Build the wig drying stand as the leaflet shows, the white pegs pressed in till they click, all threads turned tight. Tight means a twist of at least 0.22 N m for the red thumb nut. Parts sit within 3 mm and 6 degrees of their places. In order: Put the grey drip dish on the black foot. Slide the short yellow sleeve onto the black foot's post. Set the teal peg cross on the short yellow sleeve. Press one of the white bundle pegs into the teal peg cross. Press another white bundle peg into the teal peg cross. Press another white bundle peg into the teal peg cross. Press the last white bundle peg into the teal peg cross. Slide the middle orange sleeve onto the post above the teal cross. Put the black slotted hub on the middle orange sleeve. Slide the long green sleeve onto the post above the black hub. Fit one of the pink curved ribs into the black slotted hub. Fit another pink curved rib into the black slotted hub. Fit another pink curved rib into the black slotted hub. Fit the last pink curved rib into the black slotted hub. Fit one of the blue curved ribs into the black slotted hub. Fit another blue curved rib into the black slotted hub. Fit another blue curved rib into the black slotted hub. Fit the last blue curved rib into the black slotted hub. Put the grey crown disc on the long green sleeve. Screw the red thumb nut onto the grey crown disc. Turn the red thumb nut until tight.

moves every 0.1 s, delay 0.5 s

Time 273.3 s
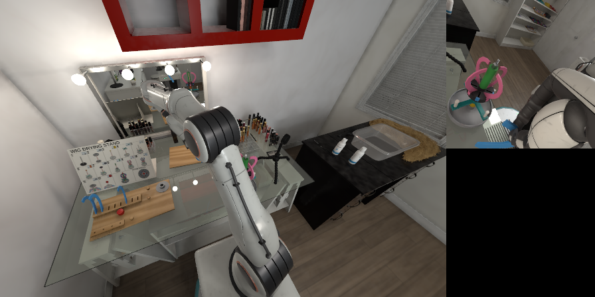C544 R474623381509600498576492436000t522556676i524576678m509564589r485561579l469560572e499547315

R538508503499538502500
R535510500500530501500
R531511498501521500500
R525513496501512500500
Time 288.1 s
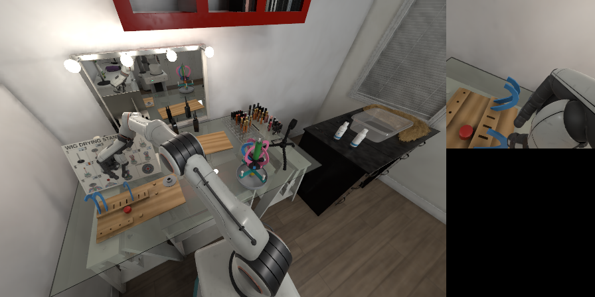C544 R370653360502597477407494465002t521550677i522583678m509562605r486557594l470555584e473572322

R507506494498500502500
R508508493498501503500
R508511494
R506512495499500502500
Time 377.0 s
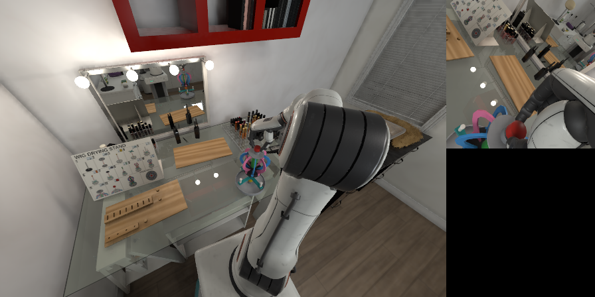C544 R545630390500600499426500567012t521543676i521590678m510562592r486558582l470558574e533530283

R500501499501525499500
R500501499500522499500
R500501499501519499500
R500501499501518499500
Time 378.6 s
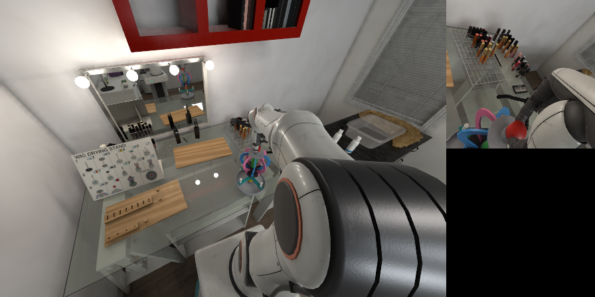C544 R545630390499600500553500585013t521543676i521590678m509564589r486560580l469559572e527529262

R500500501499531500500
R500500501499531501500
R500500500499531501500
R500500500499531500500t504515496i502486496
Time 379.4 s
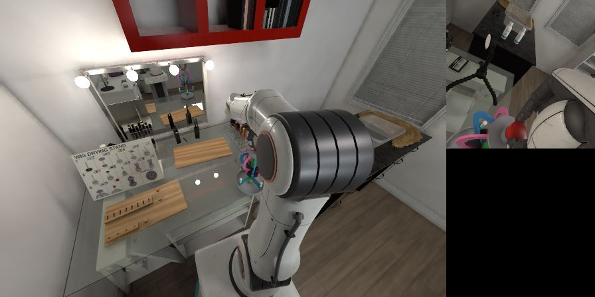C544 R545630390500600501600500507013t521542676i522590678m509564589r485561579l469559572e525530285

R500500500499531501500
R500500500499531502500
R500500500500531502500
R501500500500531501500
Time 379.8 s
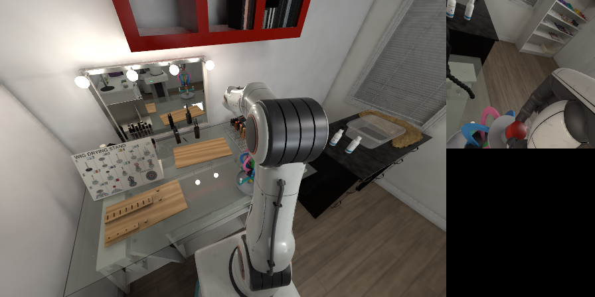C544 R545630390501600501592500461013t521543676i522590678m509564589r485561579l469559572e524534299

R500500500500531501500
R500500500500532502500
R501500500500532502500
R501500500500531502500
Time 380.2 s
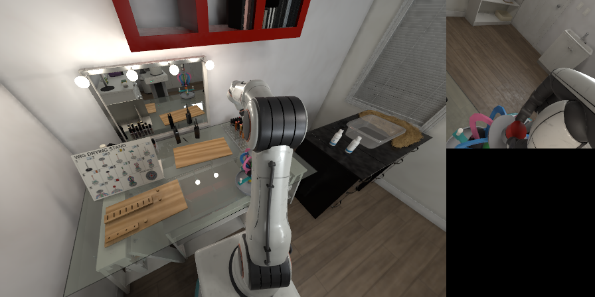C544 R545630390501600501564500423013t521543676i521590678m509564589r485561579l469559572e525539311

R500500499501531502500
R501500499501531502500
R501500500501531502500
R501500500501527502500
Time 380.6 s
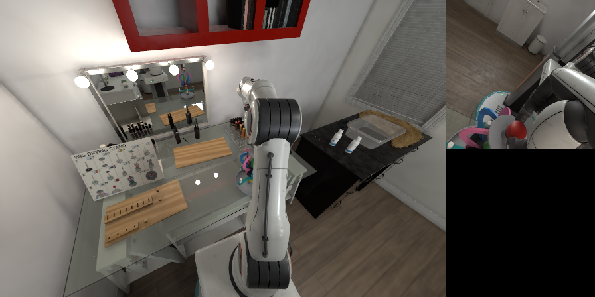C544 R545630390502600500520500402013t521543676i521590678m509564589r485561579l469559572e529544320

R501500499501519502500
R501500499501511501500
hold
R500500500501501501500
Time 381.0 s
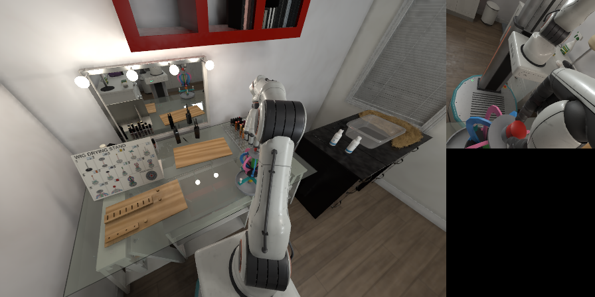C544 R545631390502600499473500404013t521543676i521590678m509564589r485561579l469559572e534546322

hold
Rt504513497i502487497
Rt502506499i501494499
R501499499t500499500i500501500
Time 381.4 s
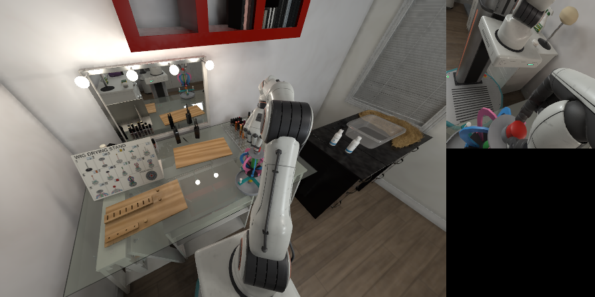C544 R545631389501600499455500411013t521543676i521590678m509564589r485561579l469559572e537546322

hold
R500499500t500498500i500501500
Rt500498500i500501500
Rt500497500i500503500
R500499499
hold
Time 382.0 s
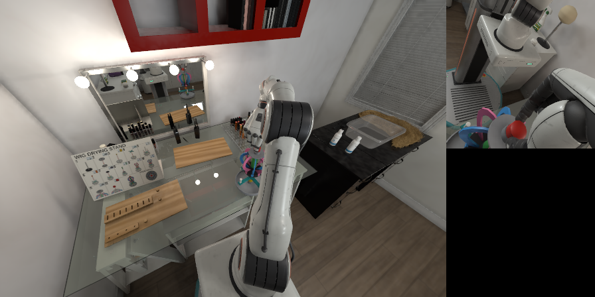C544 R545630389501600499455500411015t521542676i521592678m509564589r485561579l469559572e537546321

Rm500498507r501497504l499499502
Rt501499500m500499508r501497509l500497508
R500499499500492500500t501494501i500505500m500499507r501498507l500498505
R500499499500481500500m500497506r500499504l501498508
R499499499500468500500m500497506r499500503l502499506
R499499499500456499500t500498500m500498505
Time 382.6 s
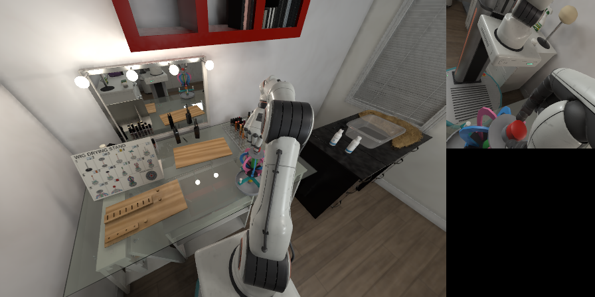C544 R545630390500600500455500411020t521538676i521596678m509564589r485561579l469559572e537546322

R499499499500449498500m500500503r500500503l501500502
R499499499500448498500m500501502r500500503l500500501
R500498499499448499500m500501502r500500503
R500498499499448498500m500501502r500500503
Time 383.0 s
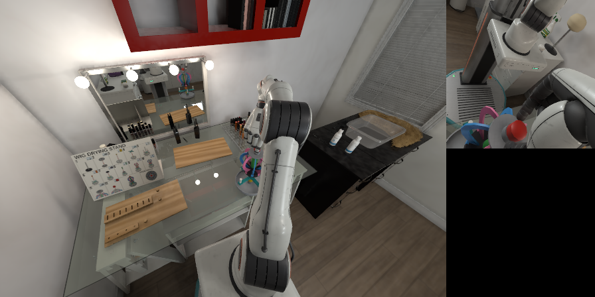C544 R545630390500600500474500403026t521533677i521600678m509560599r486557587l469556580e534546322

R500499499500448498500m500501502
R499499499500448499500m500502502
R499498499500449499500
R499498499501448499500
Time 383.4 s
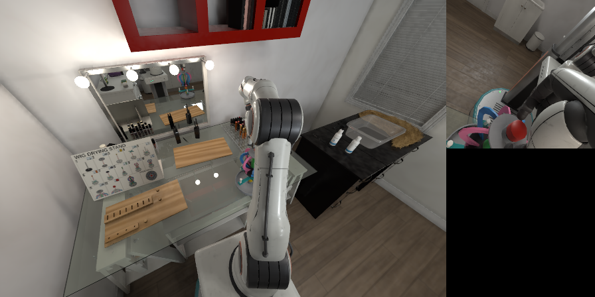C544 R545630390499600501548501412027t521532677i521601678m509560603r486557591l469556584e526540313

R500498498501448499500
R500498498501449499500
R499499498501454499500
R500499498501460500500
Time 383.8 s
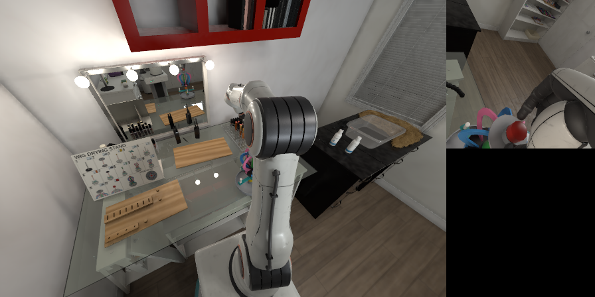C544 R545631390499600499596500473028t521532677i521601678m509561605r486557594l469556584e524532294

R500499498501463500500
R500499499502469500500
R501499499502477501500
R501499499501481501500
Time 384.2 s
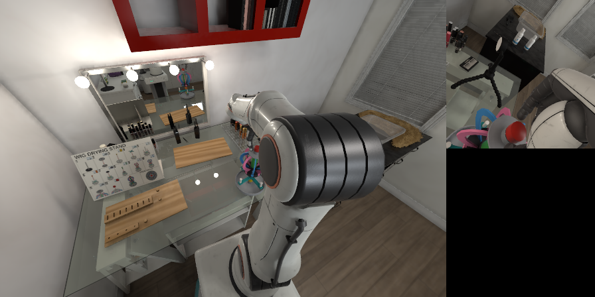C544 R545630390500600498588500548028t521532677i521601678m509562605r486557594l469556584e527529272

R501499499501482500500
R500499499501482500500
R501500499500482500500
R501500500500482501500
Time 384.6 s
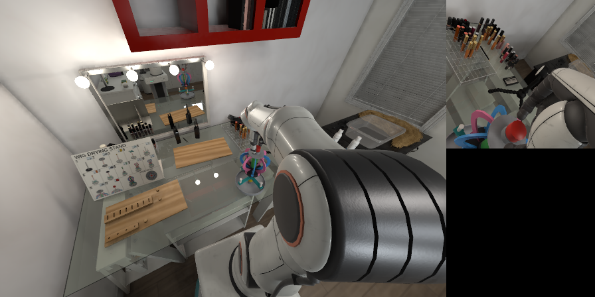C544 R545630390501600499553500585028t521532677i521601678m509562605r486557594l469556584e527529262

R500500500500482501500
R501499500500482501500
R501499499500482501500
R500500499501483501500
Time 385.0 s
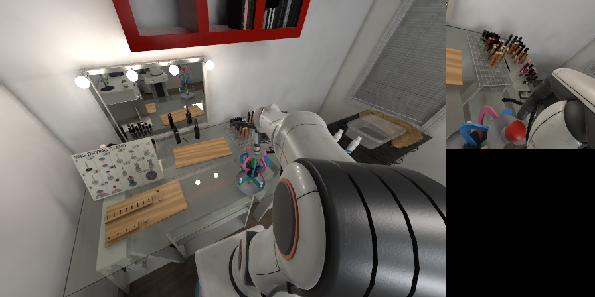C544 R545630390501600500527500596028t521532677i521601678m509562605r486557594l469556584e526529261

R500500499500481500500
R500500500500477500500
R501500501500476501500
R501500500500475501500
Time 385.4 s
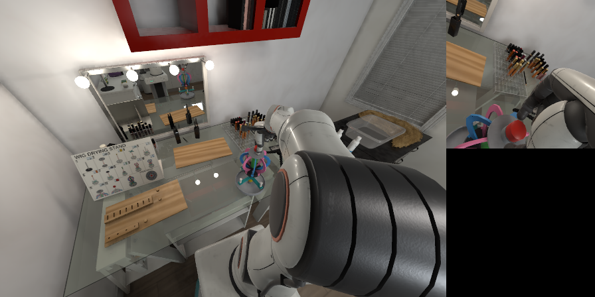C544 R545630390501600499499501600028t521532677i521601678m509562605r486557594l469556584e525529263

R501500499499471501500t500502500i500498500
R500500499499465500500
R501500499499461500500t500501500
R501500499498465500500
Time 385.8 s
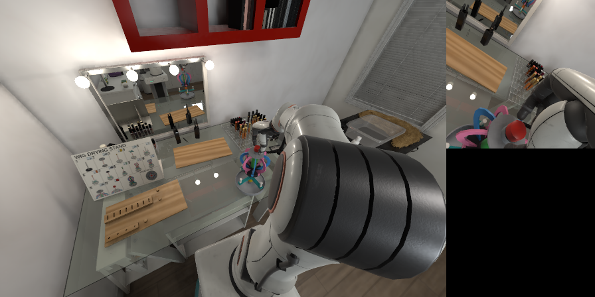C544 R545630390501600500468500595028t521532677i521601678m509562605r486557594l469556584e527529270

R501501500498472501500
R500501499498484501500
hold
R500499498499499500500
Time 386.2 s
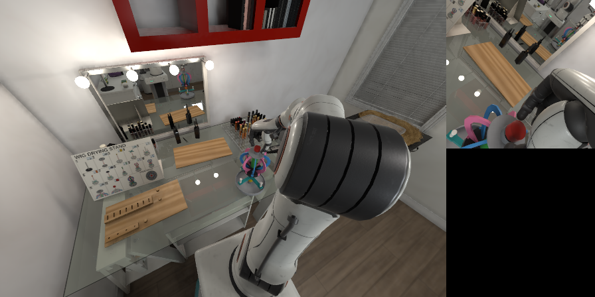C544 R545630390501600502427500568026t522534677i522600678m509562605r486557594l469556584e533530283

hold
R500500499
hold
hold
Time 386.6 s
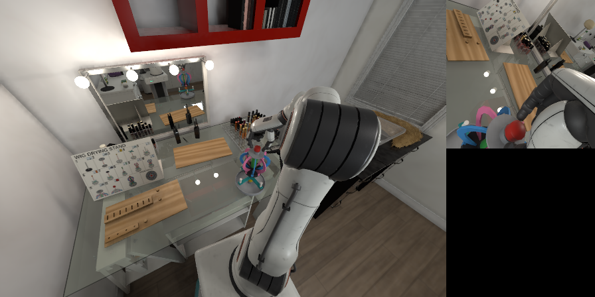C544 R545630390500600501408500540026t522534677i522600678m509562605r486557594l469556584e537532291

R500499500500501500500t500501500i500497500
R500498500500502500500t500505499i500494499m500500499r500500499l501500499
R500498499500502500500t500503500i500497500m499500500r499500500l501500500
Rt500505500i500494500r500500501
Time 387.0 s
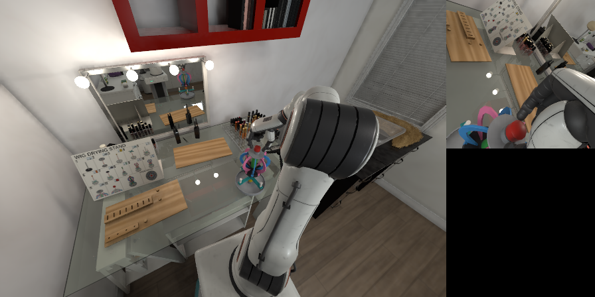C544 R545630390500600500408500539026t522534677i522600678m509562605r486557594l469556584e537532292

Rm500500501r500500501l500500501
Rt500504500i500494500
Rt499504500i499498500
Rt499505500
